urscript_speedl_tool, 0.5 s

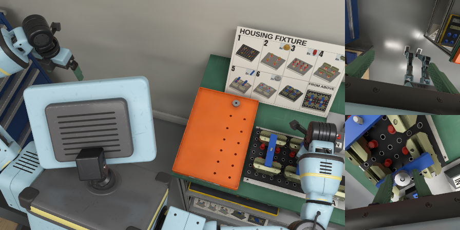R 370 1193 417, 0 100 0, 62 0 78, 40. L -438 933 644, 0 100 0, 94 0 -35, 110. Base. Camera 1294, -7 89 45, 100 8 0

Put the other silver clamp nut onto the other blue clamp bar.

speedl(in_tool([0.020, 0.005, -0.073, 0.00, 0.00, -0.16]), a=5) # right
rq_move(162) # right
speedl(in_tool([0.000, 0.000, 0.000, 0.00, 0.00, 0.00]), a=5) # left
rq_move(0) # left
set_base([0.000, 0.000, 0.000])
